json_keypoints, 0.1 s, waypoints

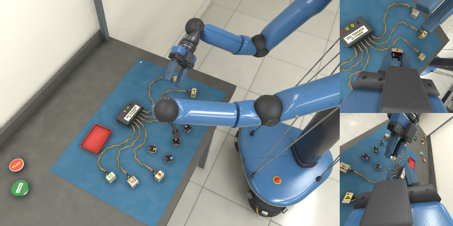R 671 -14 164, 45 79 -41, 71 -3 71, 43. L 702 74 110, -7 -58 -81, -99 -7 14, 28. Camera 760 696 1011, -6 -55 -83, -100 10 1
{"right": {"points": [617.4, -108.8, 213.4, 648.8, -12.7, 141.3, 693.6, -14.6, 186.2]}, "left": {"points": [710.4, 144.4, 206.9, 678.2, 72.5, 113.2, 725.6, 75.9, 106.6]}}

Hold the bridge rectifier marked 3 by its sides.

{"right": {"points": [626.7, -93.7, 203.4, 658.3, 2.3, 131.3, 703.1, 0.4, 176.2]}, "left": {"points": [704.6, 167.3, 195.9, 685.0, 60.5, 143.8, 700.6, 65.3, 132.0]}}
